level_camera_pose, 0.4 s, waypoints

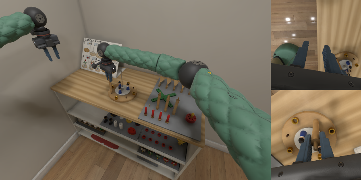R -179 494 696, 0 100 1, -77 0 63, 17. L -482 324 674, 0 100 0, 63 0 78, 31. Base. Head 11 40. Camera 645, 0 65 76, 100 0 0
R455624424500600501423500563017 L380581419500600500563500578031 B500500500 E500500

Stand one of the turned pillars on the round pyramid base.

R455627424500600500423500563000
